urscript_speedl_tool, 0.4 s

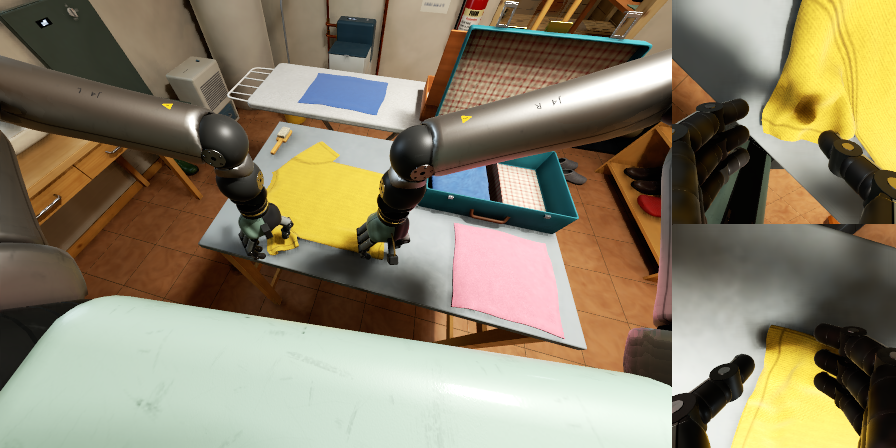R 114 529 257, 0 100 0, -100 0 -5, 48, tips 0 -33 145, 23 32 146, 0 32 147, -23 32 147. L -170 528 273, -1 100 -1, 85 1 53, 56, tips 0 38 145, 23 -36 147, 0 -36 147, -23 -36 147. Base. Head 8 58. Camera 575, 0 85 53, 100 0 0

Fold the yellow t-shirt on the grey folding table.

speedl(in_tool([-0.001, -0.001, -0.011, 0.00, 0.00, -0.59]), a=5) # right
rq_move(160) # right
set_thumb([0.000, 0.003, 0.000]) # right
set_index([0.000, 0.000, 0.000]) # right
set_middle([0.000, -0.003, 0.000]) # right
set_ring([0.000, -0.003, -0.001]) # right
speedl(in_tool([0.004, -0.001, -0.011, -0.01, 0.00, -0.60]), a=5) # left
rq_move(146) # left
set_thumb([0.000, -0.002, 0.000]) # left
set_index([0.000, 0.003, 0.000]) # left
set_middle([0.000, 0.004, 0.000]) # left
set_ring([0.000, 0.003, 0.000]) # left
set_base([0.000, 0.000, 0.000])
set_head([0.00, 0.00])
